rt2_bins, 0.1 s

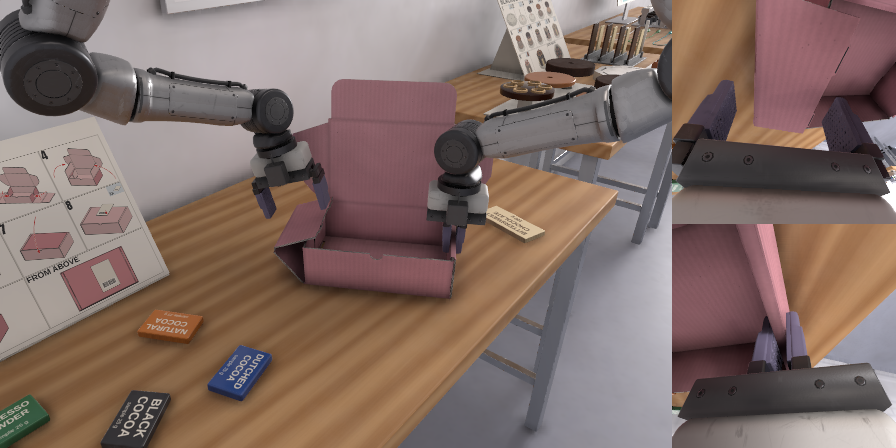R 56 -116 867, -2 2 -100, -47 -88 0, 9. L 192 125 915, -13 -23 -97, -46 -85 26, 94. Base. Camera -633 305 1351, 83 -25 -49, -30 -95 -1

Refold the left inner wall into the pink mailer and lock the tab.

0 128 128 128 128 128 128 255 129 131 123 118 133 129 0 128 128 128
